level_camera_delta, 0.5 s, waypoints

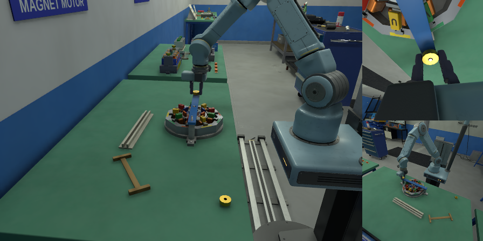R 82 397 1133, 0 100 -1, -97 0 24, 28. Base. Camera 498, 0 43 90, 100 -1 0

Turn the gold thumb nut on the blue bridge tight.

R490500490500630499472
